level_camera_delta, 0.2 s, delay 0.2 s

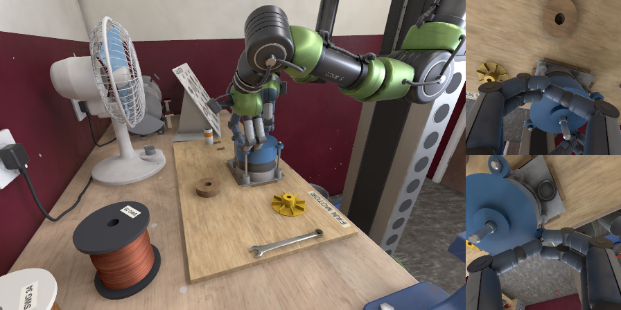R 88 212 575, 0 100 -3, 12 3 99, 0, tips 0 -10 128, 12 7 131, -12 2 129. L 19 212 461, -2 100 3, -46 -4 89, 0, tips 0 10 128, 12 -2 129, -12 -8 131. Base. Camera 322, -2 44 90, 100 3 0

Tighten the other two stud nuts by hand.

R499500502499450501504t500499502i500503499m500508501 L501500499501451500505t500501502i500491501m500497499 B500500500
